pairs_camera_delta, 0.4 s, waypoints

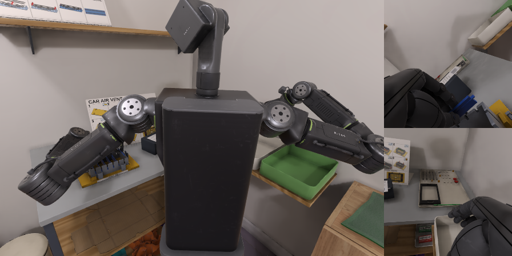R 306 -44 864, -54 81 24, -17 -38 91, 81, tips 13 -10 103, 18 89 104, 3 90 105, -11 90 102, -24 88 86. L -349 108 939, 31 70 64, -68 63 -36, 1, tips 12 -32 105, 21 -46 105, 6 -46 106, -8 -34 53, -18 -34 47. Base. Camera 578, 4 -92 -40

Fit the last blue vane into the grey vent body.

R: position x=+0 y=+1 z=+0 rotation rx=+0.1 ry=+0.3 rz=-0.6 thumb thumb_x=+0 thumb_y=+0 thumb_z=+0 index index_x=+0 index_y=+0 index_z=+0 ring ring_x=+0 ring_y=+0 ring_z=+0 | L: position x=-1 y=+2 z=+0 rotation rx=-0.2 ry=+0.0 rz=+0.1 grip=-1 thumb thumb_x=+1 thumb_y=-4 thumb_z=-1 index index_x=+0 index_y=+2 index_z=-1 middle middle_x=+0 middle_y=+2 middle_z=-1 ring ring_x=+0 ring_y=+0 ring_z=+0 little little_x=+0 little_y=+0 little_z=+0 | base forward=-1 left=+0 turn_left=+0.1
